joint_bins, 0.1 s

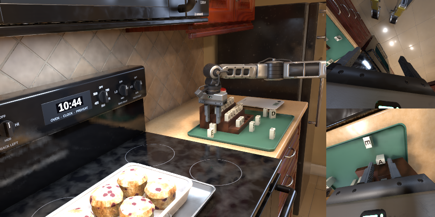R joints 82 51 -74 57 -100 96 -34, 540 -433 63, 0 0 -100, 63 -78 0, 39. L joints 127 14 -83 104 -51 95 -86, 280 -12 276, 0 0 -100, 0 100 0, 110. Torso joints 427. Camera 1006 612 470, -22 -93 -29, -97 25 -6

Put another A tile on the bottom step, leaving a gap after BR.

126 128 128 128 128 126 128 90 128 128 128 128 128 128 128 255 128
